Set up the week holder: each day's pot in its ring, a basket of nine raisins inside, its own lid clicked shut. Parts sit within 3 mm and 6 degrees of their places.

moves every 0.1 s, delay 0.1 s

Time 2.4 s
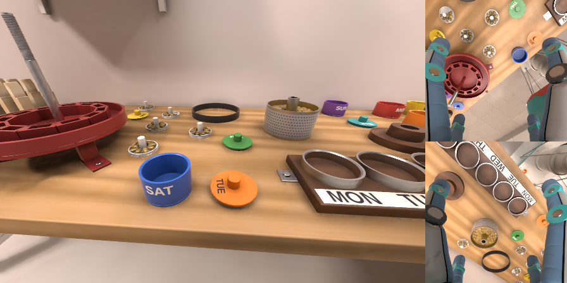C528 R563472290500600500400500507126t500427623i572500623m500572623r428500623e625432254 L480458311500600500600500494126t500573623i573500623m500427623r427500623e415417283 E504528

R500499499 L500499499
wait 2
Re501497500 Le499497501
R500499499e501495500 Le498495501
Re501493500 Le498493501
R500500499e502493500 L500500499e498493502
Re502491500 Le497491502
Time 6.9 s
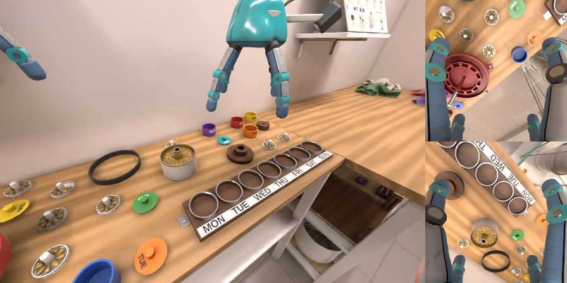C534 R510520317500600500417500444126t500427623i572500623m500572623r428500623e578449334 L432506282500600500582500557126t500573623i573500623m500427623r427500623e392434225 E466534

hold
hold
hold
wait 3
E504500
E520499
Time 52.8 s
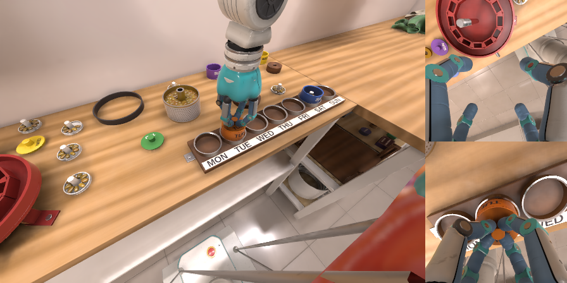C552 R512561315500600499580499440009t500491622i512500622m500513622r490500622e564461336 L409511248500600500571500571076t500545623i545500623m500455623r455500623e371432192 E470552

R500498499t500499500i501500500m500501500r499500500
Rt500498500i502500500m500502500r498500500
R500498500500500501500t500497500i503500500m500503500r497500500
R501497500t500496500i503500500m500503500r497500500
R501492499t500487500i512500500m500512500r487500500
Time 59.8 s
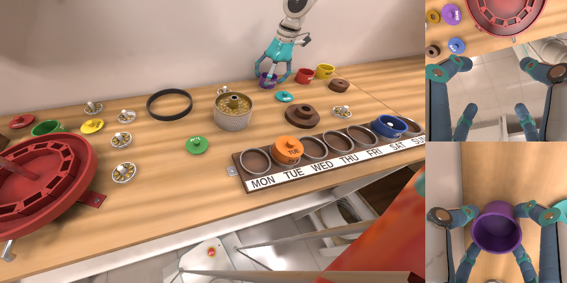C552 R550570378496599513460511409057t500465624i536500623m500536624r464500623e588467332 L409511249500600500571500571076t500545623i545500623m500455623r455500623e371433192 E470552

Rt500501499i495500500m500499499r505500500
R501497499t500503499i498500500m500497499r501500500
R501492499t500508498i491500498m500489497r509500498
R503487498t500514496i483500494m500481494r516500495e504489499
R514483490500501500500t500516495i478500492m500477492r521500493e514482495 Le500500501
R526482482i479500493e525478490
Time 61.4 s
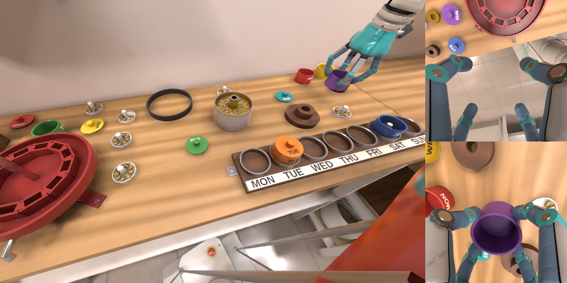C552 R597557355497599514454511412052t500468623i533500623m500533623r467500623e623448308 L409511249500600500571500571076t500545623i545500623m500455623r455500623e371433192 E470552

R546497475
R540499467500502500500
R534501459500502500500
R528502455
R523504456500501500500
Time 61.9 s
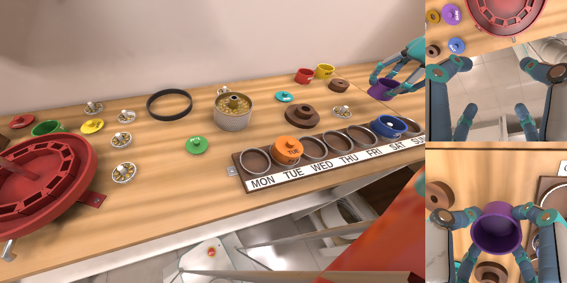C552 R620556340497599514451511413052t500468623i533500623m500533623r467500623e632443293 L409511249500600500571500571076t500545623i545500623m500455623r455500623e371433192 E470552

R518505460
R512505470500501500500
R506503481
R502501492
R501500498
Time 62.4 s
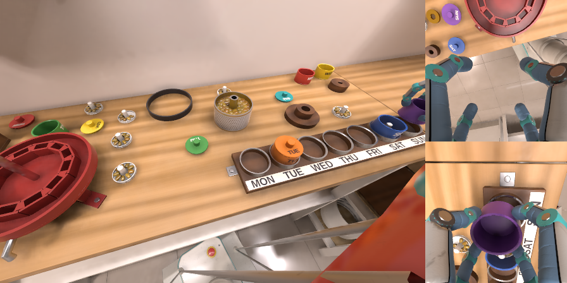C552 R628559322497599514450511414052t500468623i533500623m500533623r467500623e634440285 L409511249500600500571500571076t500545623i545500623m500455623r455500623e371433193 E470552

hold
hold
R500504498
R499510497499500499500
R499512498
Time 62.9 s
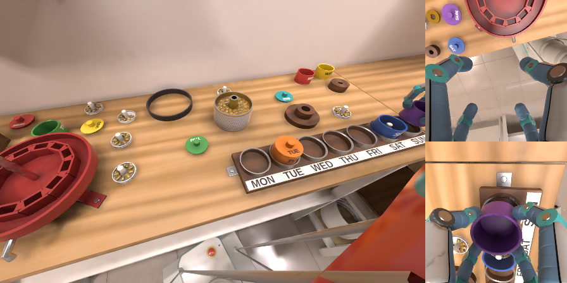C552 R628560321497599514450511414052t500468623i533500623m500533623r467500623e634440286 L409511249500600500571500571076t500545623i545500623m500455623r455500623e371433193 E470552

R499511500
R500510500
R501510499
R501506499
hold
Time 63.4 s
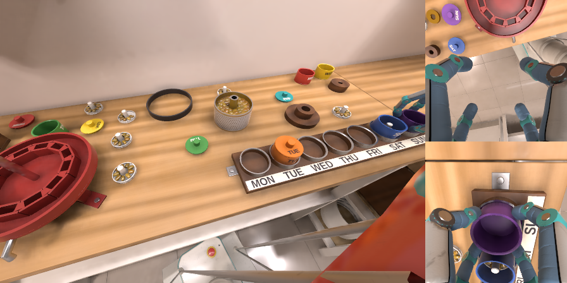C552 R628566321498599513450511414052t500468623i533500623m500533623r467500623e632444292 L409511249500600500571500571076t500545623i545500623m500455623r455500623e371433192 E470552

hold
hold
R500499500500500501500t500508498i490500498m500489498r510500498
R501498500501500501500t500499500i499500500m500499500r501500500
Rt500498500i501500500m500501500r499500500
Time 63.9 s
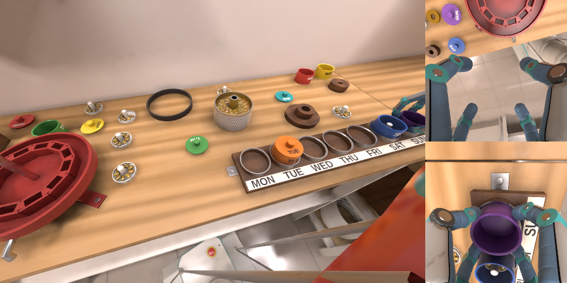C552 R628567320498599513450510414052t500468623i533500623m500533623r467500623e632444292 L409511249500600500571500571076t500545623i545500623m500455623r455500623e371433192 E470552

Rt500497500i502500500m500502500r498500500
Rt500497500i503500500m500503500r497500500
R500497500t500493500i508500500m500508500r492500500
R500491499t500491500i509500500m500510500r491500500
R500485500m500507500
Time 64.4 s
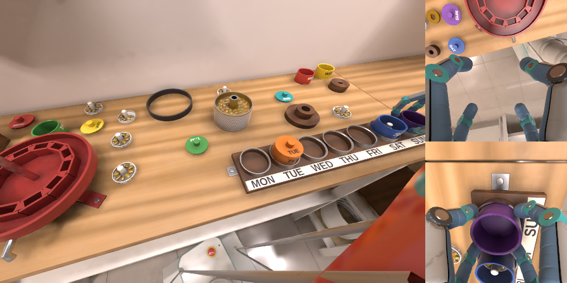C552 R628566320498599514450511414062t500463623i537500623m500538623r463500623e633444292 L409511249500600500571500571076t500545623i545500623m500455623r455500623e371433192 E470552

R498483503
R494483507500499500500
R485485518500498500500
R477488530500496500500r499500500
R472491538500495500500
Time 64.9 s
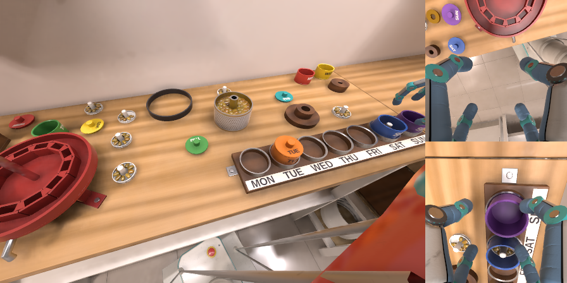C552 R623558326497599514452511413075t500456623i544500623m500544623r456500623e633441288 L409511249500600500571500571076t500545623i545500623m500455623r455500623e371433193 E470552

R471494541500495500500
R473498543500495499500
R474500543500495499500
R474501544500495500500
R475502544500495500500
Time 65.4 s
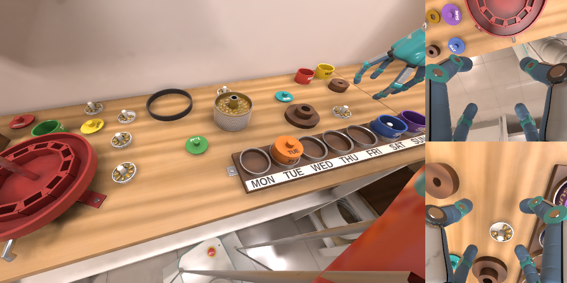C552 R609557349497599514460511409075t500456623i544500623m500544623r456500623e627448302 L409511249500600500571500571076t500545623i545500623m500455623r455500623e371433192 E470552

R476503544500495500500
R475503544501495500500
R474504543501495499500
R474504542501495499500
R475505538500496500500
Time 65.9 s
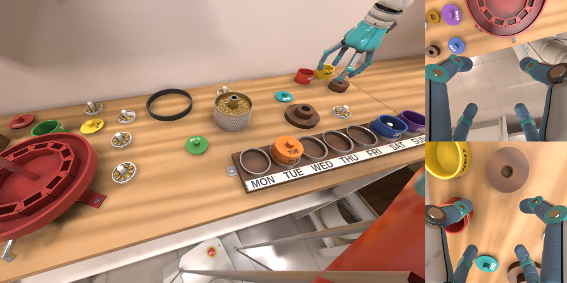C552 R597559370496599513468512406075t500456623i544500623m500544623r456500623e618456314 L409511249500600500571500571076t500545623i545500623m500455623r455500623e371433192 E470552

R478505532500498500500
R484504522
R491502513
R497501506
hold
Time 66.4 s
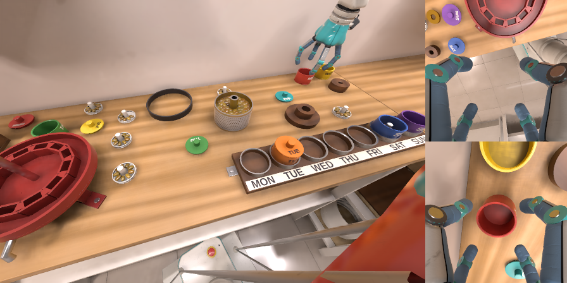C552 R586562385496599513472512405075t500456623i544500623m500544623r455500623e607465323 L409511249500600500571500571076t500545623i545500623m500455623r455500623e371433192 E470552

hold
R500498499
R500500499t500504500i496500500m500496500r504500500
R500507499500499500500t500505500i495500500m500495500r505500500e496503502
R500515498t500505500i495500500m500495500r505500500e493508504
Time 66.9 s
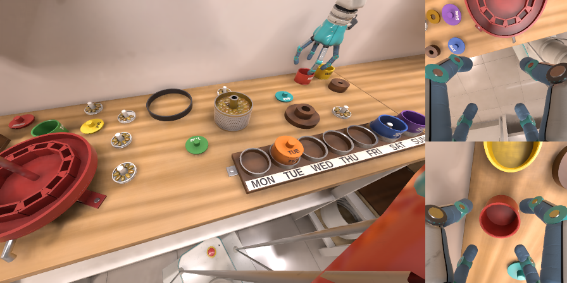C552 R586562386496599513472512405074t500456623i544500623m500544623r456500623e607465324 L409511249500600500571500571076t500545623i545500623m500455623r455500623e371433192 E470552

R500516499t500505500i495500500m500495500r505500500
R501514499t500505500i495500500m500495500r505500500
R501508499t500506500i495500500m500495500r505500500
R500503499t500506500i495500500m500495500r505500500
Rt500506500i495500500m500495500r505500500
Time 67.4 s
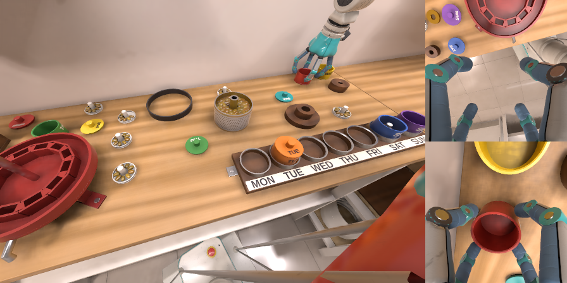C552 R586570386496599513473512405059t500464623i536500623m500537623r463500623e604470325 L409511249500600500571500571076t500545623i545500623m500455623r455500623e371433192 E470552

R500499500t500501500i495500500m500499500r505500500
Rt500503499i497500499m500496499r504500499
R500498499t500509497i489500497m500488497r511500497
R500491499t500515495i482500494m500480494r519500494
R499483498t500516495i480500493m500478493r521500493
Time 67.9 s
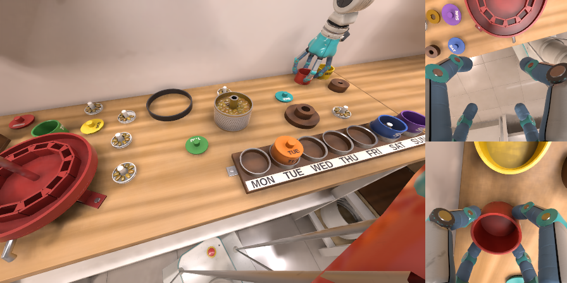C552 R586570386496599513473512405054t500467623i533500623m500535623r466500623e604470325 L409511249500600500571500571076t500545623i545500623m500455623r455500623e371433192 E470552

R494475492
R487471483
R478474473
R471480464
R467486460e505482495
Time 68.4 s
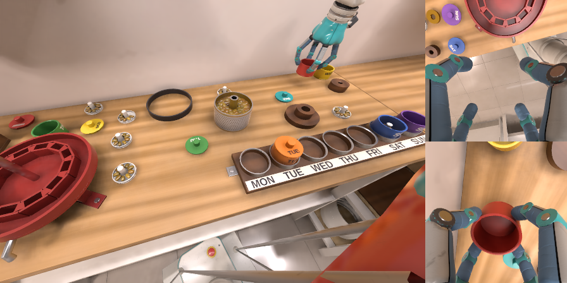C552 R580558379496599514473512405052t500468623i532500623m500534623r467500623e609460322 L409511249500600500571500571076t500545623i545500623m500455623r455500623e371433192 E470552

R467490459500500500500e502487497
R466492460e498491500
R466492459
R466491458500501500500
R467491458500502500500
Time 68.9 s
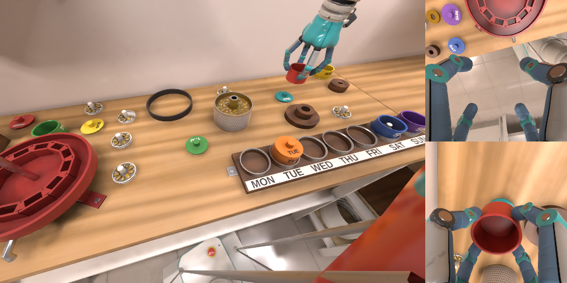C552 R562553358496599514473512405052t500468623i532500623m500534623r467500623e610453321 L409511248500600500571500571076t500545623i545500623m500455623r455500623e371433192 E470552

R467492459499503500500
R467492459499505500500
R467492458500506500500
R468492458500506500500
R469493457499506500500
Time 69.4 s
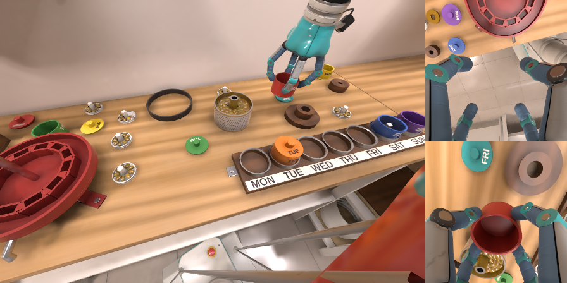C552 R544549336497599514467513407052t500468623i532500623m500534623r467500623e604454325 L409511249500600500571500571076t500545623i545500623m500455623r455500623e371433192 E470552

R469495457499507500500e466510517
R469497457500507500500
R471499456500506500500
R475506455500506500500
R482513456500505500500
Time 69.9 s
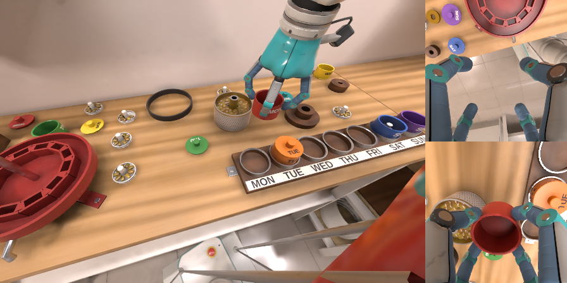C552 R527548313499599514456512411052t500468623i532500623m500534623r467500623e586461333 L409511249500600500571500571076t500545623i545500623m500455623r455500623e371433192 E470552

R492520461499504501500
R501523468499503501500
R506519477500502500500
R506511485
R503504493
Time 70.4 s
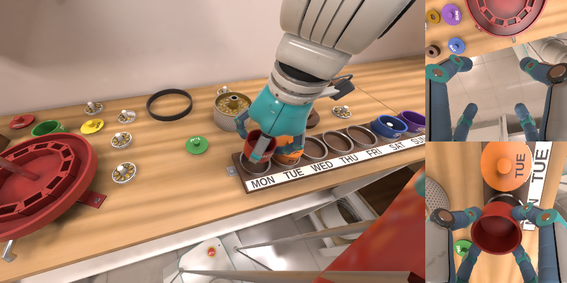C552 R524558294499599514450512414052t500468623i532500623m500534623r467500623e571478334 L409511249500600500571500571076t500545623i545500623m500455623r455500623e371433192 E470552

hold
R500499499
hold
R500500500
R498503502
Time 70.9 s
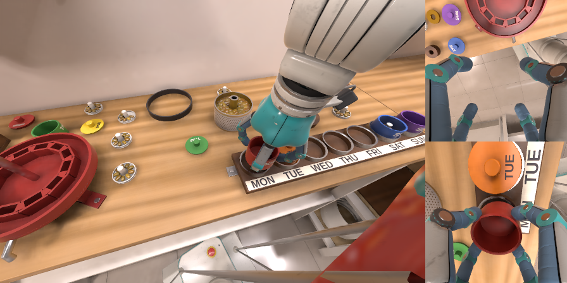C552 R524559293500599514450512414052t500468623i532500623m500534623r467500623e571480334 L409511249500600500571500571076t500545623i545500623m500455623r455500623e371433192 E470552

R497506503
R497506502
R499505500
R500507499
R501509499
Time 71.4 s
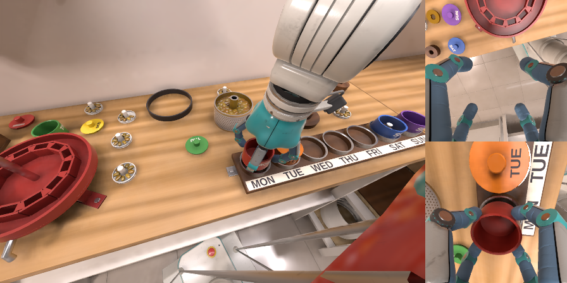C552 R523562294500599514450512414052t500468623i532500623m500534623r467500623e570482334 L409511249500600500571500571076t500545623i545500623m500455623r455500623e371433192 E470552

R501510499
R500510499
R500506500
hold
hold
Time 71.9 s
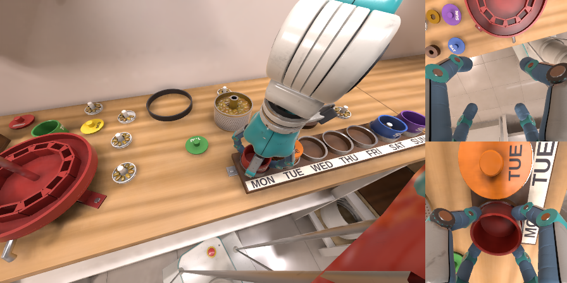C552 R523567294500599514451512414052t500468623i532500623m500534623r467500623e570485333 L409511249500600500571500571076t500545623i545500623m500455623r455500623e371433193 E470552

R500500500t500511497i485501496m500484496r515501496
R500499500t500504499i495500499m500494499r505500499
Rt500499500i501500500m500501500r499500500
R500499500t500498500i502500500m500502500r498500500
R500498500t500497500i503500500m500503500r497500500
R500497500t500496500i504500500m500504500r496500500
R500491499t500494500i506500500m500506500r494500500
R500485499m500504500r496500500
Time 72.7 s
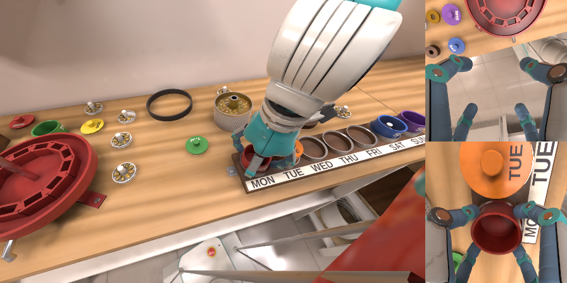C552 R523566294500599514451512414059t500464623i536500623m500537623r463500623e570485333 L409511249500600500571500571076t500545623i545500623m500455623r455500623e371433192 E470552

R496483499i503500500m500502500
R491485498
R493490499499500500500
hold
hold
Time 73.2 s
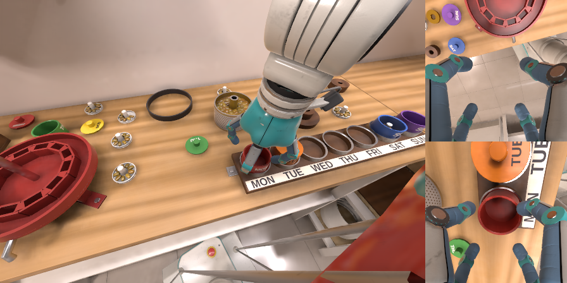C552 R521560293500599513450512414067t500460623i540500623m500541623r460500623e568481334 L409511249500600500571500571076t500545623i545500623m500455623r455500623e371433192 E470552

R500499499
R496499499t500504500i496500500m500496500r504500500
R480497497499500501500t500512500i488500500m500488500r512500500
R462494495498501503500t500512500m500488500r512500500e469500500
R450494494496501503500t500513500i488500500m500488500r512500500
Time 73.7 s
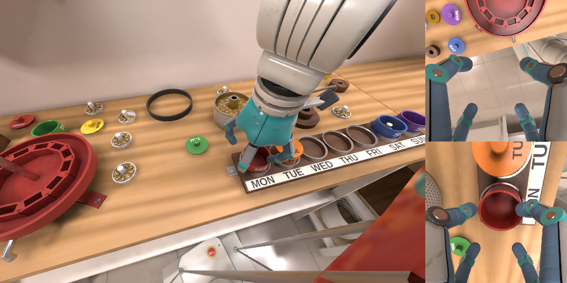C552 R517560293499599513450511414060t500464623i537500623m500537623r463500623e565481334 L409511249500600500571500571076t500545623i545500623m500455623r455500623e371433192 E470552

R446497495496500503500t500506500i490500500m500489500r510500500
R446500496496500503500t500506500i495500500m500495500r505500500
R447502497495501504500i495500500m500495500r505500500
R448505497495501504500t500505498i495500498m500495498r505500498
R448507498496501504500t500501500i498500500m500498500r502500500
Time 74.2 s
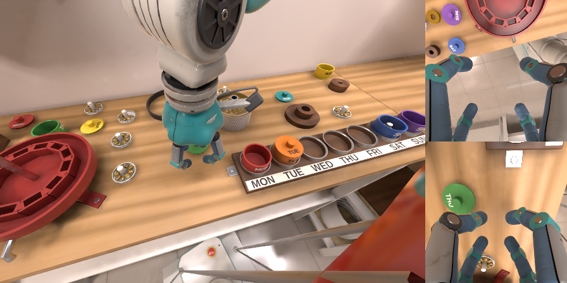C552 R489559291494600505449501414033t500477623i524500623m500524623r476500623e545483331 L409511249500600500571500571076t500545623i545500623m500455623r455500623e371433192 E470552

R447507498496500504500
R448507497496500503500
R451506496497501503500
R457505496498501503500
R469503497
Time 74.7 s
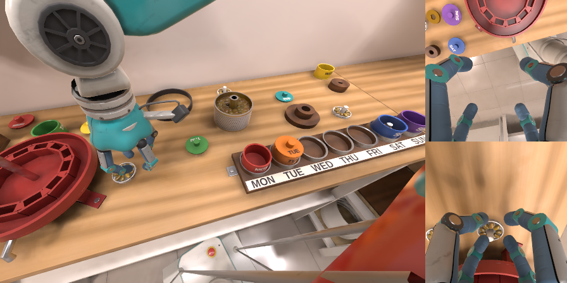C552 R461563289488599498448492415030t500478623i522500623m500522623r478500623e528489322 L409511249500600500571500571076t500545623i545500623m500455623r455500623e371433192 E470552

R481502498499500501500
R491500500
hold
hold
hold
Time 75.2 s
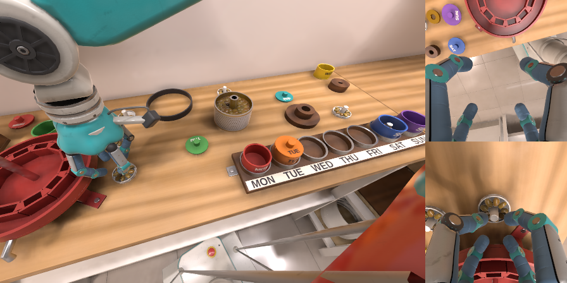C552 R451565289486599496448490415030t500478623i522500623m500522623r478500623e522490318 L409511249500600500571500571076t500545623i545500623m500455623r455500623e371433192 E470552

R501505500t500506500i495500500m500495500r505500500
R501512501
R500513501t500506500i495500500m500495500r505500500
R500510500t500506500i495500500m500494500r506500500
R501507499t500506500i495500500m500494500r505500500
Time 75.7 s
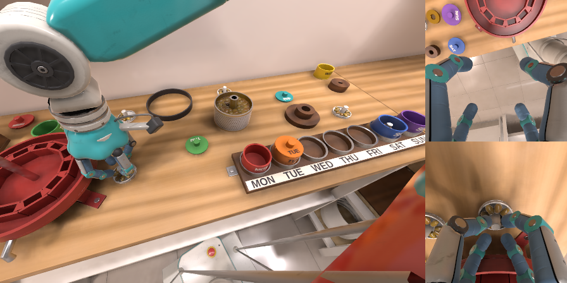C552 R451569289486599496448490415019t500485623i517500623m500517623r483500623e522493317 L409511249500600500571500571076t500545623i545500623m500455623r455500623e371433192 E470552

R501503499t500506500i495500500m500494500r506500500
Rt500506500i495500500m500494500r506500500
R500499500t500503500i495500500m500498500r506500500
Rt500500499i494500500m500499499r501500499
R500498500t500504498i498500499m500495498r504500498
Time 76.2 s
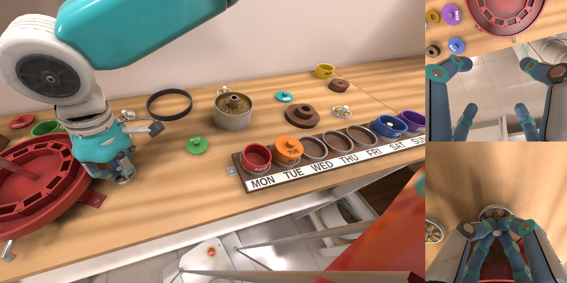C552 R451571289486599496448490415009t500490624i511500624m500513625r489500625e522494316 L409511249500600500571500571076t500545623i545500623m500455623r455500623e371433192 E470552

R501493500500499500500t500508496i492500495m500488494r510500494
R504486500500496500500t500512494i487500491m500483491r516500491
R512480502500490500500t500510495i488500493m500485492r514500493e508484513
R522478505500485500500
R528480506500483500500m500485492
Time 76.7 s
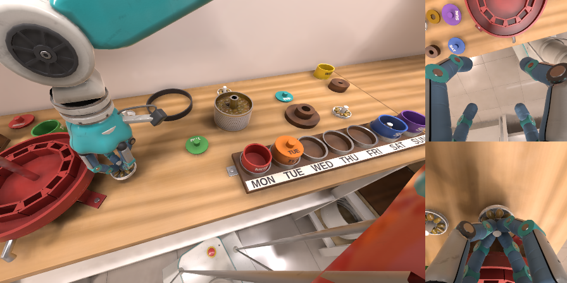C552 R454565290487599495457490410007t500492624i510500623m500512624r490500623e524490319 L409511249501600500571500571076t500545623i545500623m500455623r455500623e371433192 E470552

R529484505500482500500t500510495r514500493
R529487504501481500500
R529489504501481500500i488500493m500484491r514500492
R528490503500481500500t500511494r515500491
R528492502500481500500i487500493m500483491
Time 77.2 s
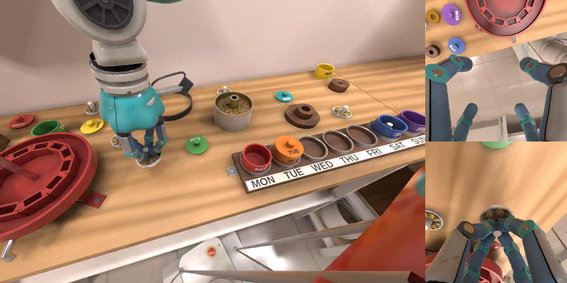C552 R471558293489599491493490401007t500492624i510500623m500512624r490500624e538482329 L409511249501600500571500571076t500545623i545500623m500455623r455500623e371433192 E470552

R528493501500481500500
R528494501500482499500i486500492r515500491
R528495501500482499500r516500491
R528496500500481500500t500512493m500482490
R528497499500481500500
